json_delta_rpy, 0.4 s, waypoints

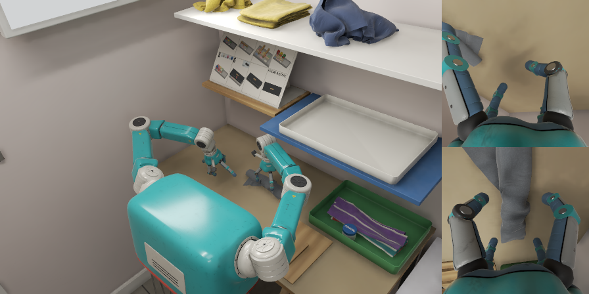R 542 68 61, 12 0 -99, 64 -76 8, 108, tips 0 -60 123, 60 0 123, 0 61 123, -60 0 123. L 421 271 95, 28 -2 -96, -96 -4 -28, 47, tips 0 30 123, 96 0 108, 0 -30 123, -92 0 112. Base. Camera -451 -660 1153, 56 58 -59, 67 -74 -8

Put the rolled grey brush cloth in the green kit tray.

{"right": {"position": {"x": 2.8, "y": 2.5, "z": -45.5}, "rotation": {"roll": 0.1, "pitch": 3.8, "yaw": 0.0}, "grip": 0.86, "thumb": {"thumb_x": 0.0, "thumb_y": 0.0, "thumb_z": 0.1}, "index": {"index_x": 0.4, "index_y": 0.0, "index_z": -0.1}, "middle": {"middle_x": 0.0, "middle_y": 0.4, "middle_z": 0.0}, "ring": {"ring_x": -0.4, "ring_y": 0.0, "ring_z": -0.1}}, "left": {"position": {"x": 0.0, "y": 0.0, "z": -0.1}, "thumb": {"thumb_x": 0.0, "thumb_y": 0.1, "thumb_z": 0.0}, "index": {"index_x": 0.5, "index_y": 0.0, "index_z": -0.5}, "middle": {"middle_x": 0.0, "middle_y": -0.3, "middle_z": 0.1}, "ring": {"ring_x": -3.9, "ring_y": 0.0, "ring_z": -3.9}}}
